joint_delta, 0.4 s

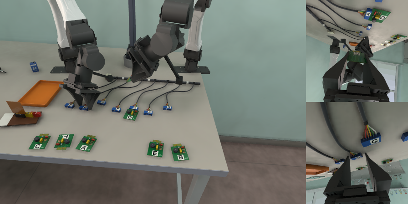R joints 31 6 125 33 117 58, 355 -178 14, 45 -27 -85, 52 85 1, 45. L joints 29 21 83 63 39 -74, 361 15 139, -25 -75 -61, 95 -32 0, 44. Camera 901 11 463, -77 9 -63, 8 100 4

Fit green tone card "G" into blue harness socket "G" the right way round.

R501485479546501500499 L500500500500500500490
